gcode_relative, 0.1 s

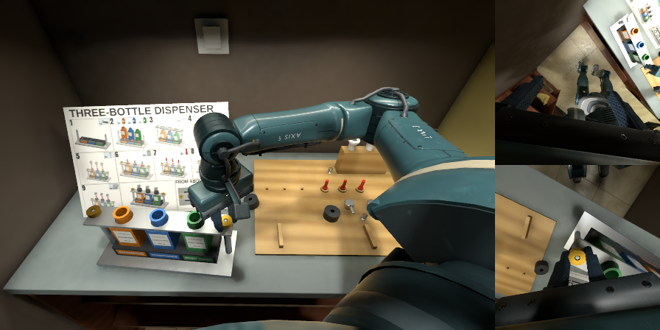R 358 -175 139, 0 0 -100, -5 100 0, 25. L 331 253 542, 0 0 -100, 0 -100 0, 110. Base. Head -35 41. Camera 98 -49 544, 61 -43 -66, -58 -82 0

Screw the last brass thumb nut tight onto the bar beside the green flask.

T1 G91 G1 X0.0 Y0.0 Z0.0 A0.0 B0.0 C0.0 S19.4
